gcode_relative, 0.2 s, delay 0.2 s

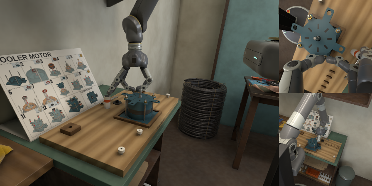R 549 -84 116, -12 15 -98, 96 26 -8, 3, tips 0 -15 158, 30 109 169, 0 11 159, -30 109 169. Camera 305 635 379, 28 -90 -34, -95 -32 6

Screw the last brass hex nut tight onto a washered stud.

G91 G1 X-1.0 Y-0.7 Z0.0 A-3.6 B3.3 C-25.0 S0.0
M100 (index) 0.0 -6.1 3.2
M100 (ring) 0.0 -6.1 3.2
